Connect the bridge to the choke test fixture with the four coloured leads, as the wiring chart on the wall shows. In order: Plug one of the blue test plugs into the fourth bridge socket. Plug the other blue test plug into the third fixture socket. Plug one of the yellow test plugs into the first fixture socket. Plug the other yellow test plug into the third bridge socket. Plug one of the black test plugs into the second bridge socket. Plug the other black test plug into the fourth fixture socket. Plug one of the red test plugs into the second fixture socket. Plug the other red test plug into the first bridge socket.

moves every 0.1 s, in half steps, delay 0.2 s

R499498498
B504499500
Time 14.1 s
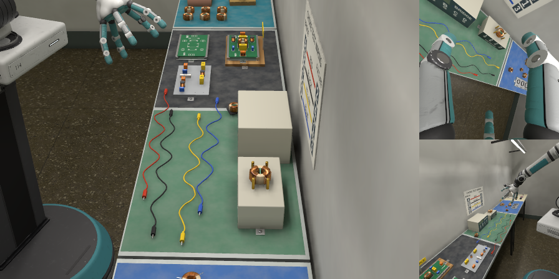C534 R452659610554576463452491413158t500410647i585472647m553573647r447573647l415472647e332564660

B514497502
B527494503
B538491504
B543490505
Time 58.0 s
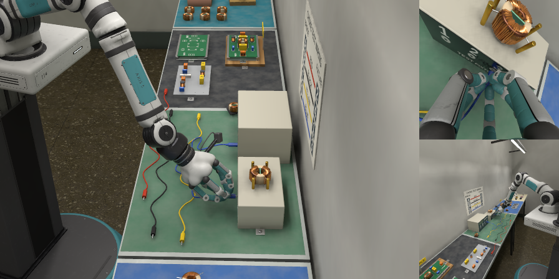C534 R511744554567575498473521406011t500487645i511496645m508511644r492512646l486495646e423614593

hold
R501496502i501500500m500499501r501497499l503501499
R497496502499500494500t500497500i504499500m502502501r499501499l499500499
R495500503499500484500t500493501i508498501m504506501r497504500l495499500
R494502501500500477500t500492501i508497502m505507501r496505501l494499501
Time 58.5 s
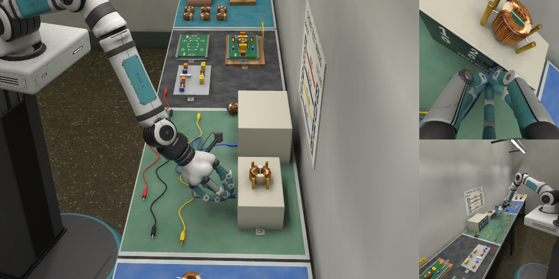C534 R511744554567575498473521406011t500487645i511496645m507511645r492512646l486495646e423614593

R493504500499500472500r496505501l494499501
R490504499499500472500r498503501l497499501
R491508501499500475500r499501500
R491510501499500479500i501500500
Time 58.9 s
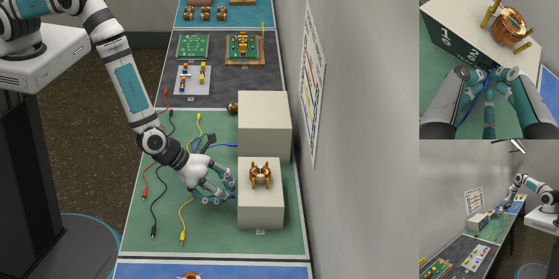C534 R511744554577564497477524406025t500479646i519494646m512517646r488517646l481494646e423617590

R491510501498500485500
R494506501499500491500
R497504502
hold
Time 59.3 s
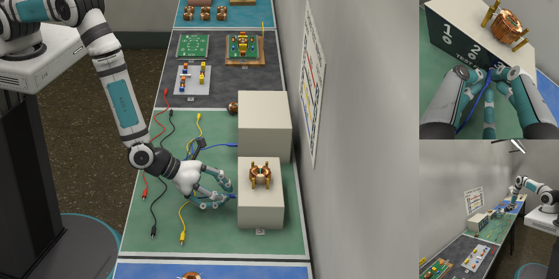C534 R509746554586551497480526406027t500479646i520493647m513518646r487518646l479493647e422622586

hold
hold
R498496501499502498500t500503500i497501500m498498500r502497500l504501500
Rt500505500i495502500m498497500r502496500l505502500
R497496502m498496500r503496500l506502499
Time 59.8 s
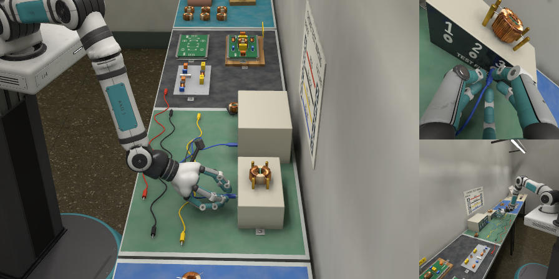C534 R509747554586550497481527406027t500479646i520493647m513518646r487518646l479493647e422623586

Rt500505500i495502500m498496500r503496500l506502499
Rt500505500i495501500m497496500r503496500l505502500
Rt500505500i495501500m497496500r503496500l505502500
Rt500505500i494502500m497496500r503496500l505502500
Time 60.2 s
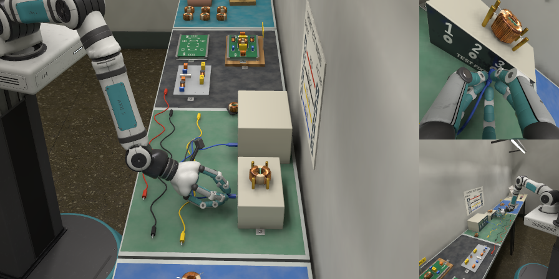C534 R509746554587550496480527406018t500484646i516495647m511514646r490514647l485495647e422623586

Rt500505500i494502500m497496500r503496500l506502500
R502496499t500500499i496501499m497496500r500499499l507502500
R506494499t500500499i499500498l503500498
R513494499t500513493i481506488m490486489r511484489l519506487
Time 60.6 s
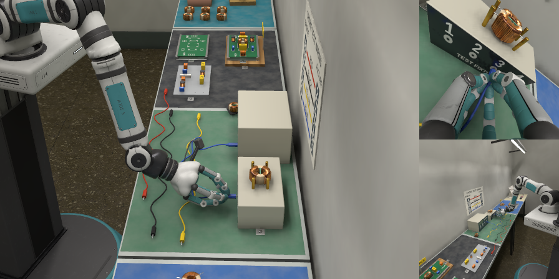C534 R509746554587550496480527406009t500489647i511496648m508511647r493511648l488497648e422623586

R520494502t500524485i468511475m482475476r520473476l533510473
R524494501t500531477i460513462m477468463r525466463l541513460
R531492500i462512464m478469465
R534492498t500527478i463511464
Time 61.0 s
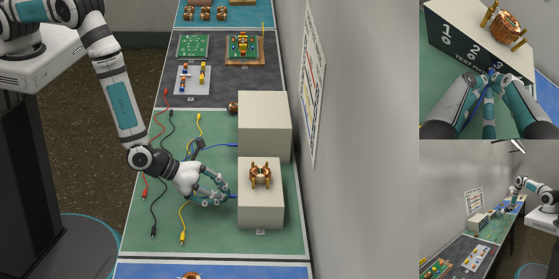C534 R510746554587550496480527406004t500491646i508498646m505508646r493510647l489497648e423623587

R536492497m480469466l541512461
R536492497
R533492496
R521494496
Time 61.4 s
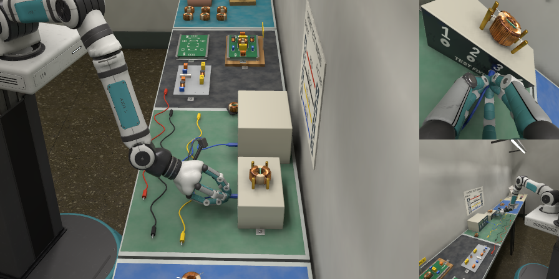C534 R511746554586551496480527406003t500493645i507499646m504508645r493510647l489497648e423623587

R508496497
R506496499
hold
hold
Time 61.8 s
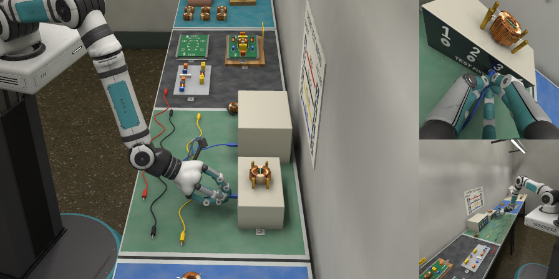C534 R511746554586550496480527406003t500493645i508499646m504508645r493510647l490497648e423623587

R507496500t500526479i463510465m480469467r524467464l540513462
R503496501t500515487i475506478m487479479r516477477l528509475
R500496500t500490499i503498495m503502495r500500494l500500493
Rt500478501i524491500m515519501r487517499l478493499
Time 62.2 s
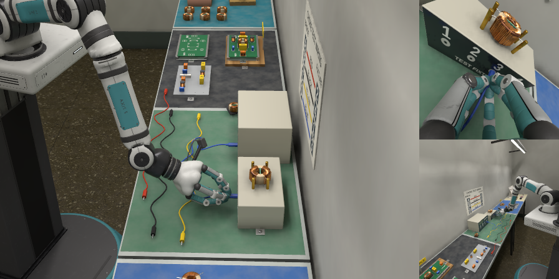C534 R511746554587550496480527406003t500492645i508499646m504508645r493510647l490497648e423623587

Rt500472502i528490502m518522503r484521501l475492500
R491492501t500480502i524492503m515519504r486519503l477493502
R487488501t500491501i511497502m506508502r494508502l490497501
R482478502t500499500i503499500m501502500l498499500
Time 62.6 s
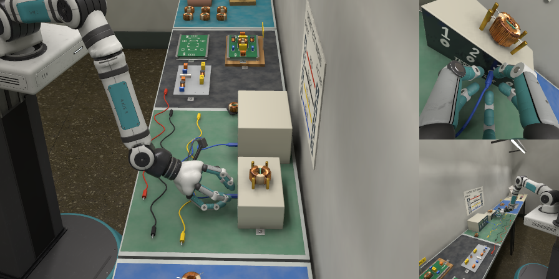C534 R511745554587549496480527406047t500468646i529490646m518525646r482525646l471490646e423623587

R473468502501500502500l501500500
R465460501501500506500i499500500r501499500
R456456497501508513500
R453456492501520516500
